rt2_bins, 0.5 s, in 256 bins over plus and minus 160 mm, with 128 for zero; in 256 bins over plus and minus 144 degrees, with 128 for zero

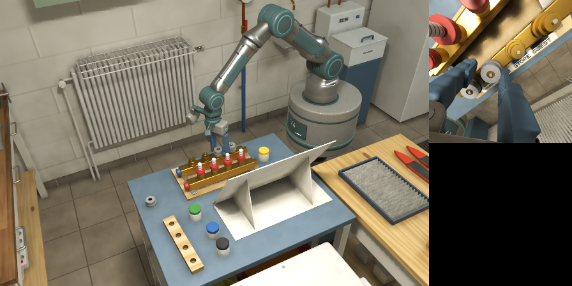R 637 52 948, 0 0 -100, 48 -88 0, 45. Base. Camera 1176 1174 1973, -34 -70 -63, -88 47 -5

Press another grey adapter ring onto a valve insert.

0 124 114 167 128 128 129 126 128 128 128
